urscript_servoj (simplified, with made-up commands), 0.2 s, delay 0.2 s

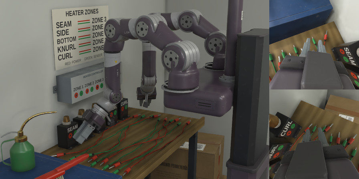R joints -4 55 27 98 56 -43 -1, 485 -284 95, 43 -54 -73, -78 -63 1, 28. L joints -9 55 29 95 71 -44 -2, 467 269 93, 34 61 -72, 87 -50 -1, 28. Torso joints 867. Base. Camera -485 1351 680, 52 -82 -26, -85 -53 -1
right: servoj([-0.0749, 0.9641, 0.4666, 1.7046, 0.9789, -0.7547, -0.0156])
right: rq_move(178)
left: servoj([-0.1644, 0.9616, 0.4986, 1.6600, 1.2382, -0.7629, -0.0347])
left: rq_move(180)
set_torso([0.867])
set_base([0.000, 0.000, 0.0000])

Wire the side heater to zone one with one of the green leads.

right: servoj([-0.1240, 1.1228, 0.3254, 1.5608, 1.4572, -0.7571, -0.1930])
left: servoj([-0.1910, 1.1138, 0.3526, 1.5265, 1.6660, -0.7812, -0.2192])
